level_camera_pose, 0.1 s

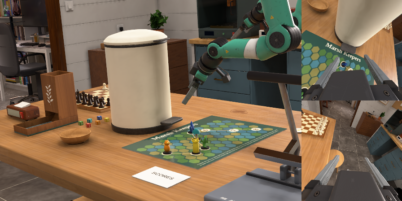R 398 260 2345, -34 54 77, 79 -29 55, 80. L 109 404 1808, -42 73 55, 35 -43 83, 80. Camera 562, -2 23 97, 100 7 0
R599565836466554577579471555080 L527601702458573555535457583080

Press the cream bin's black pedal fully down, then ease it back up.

L530599699458572555535457583080
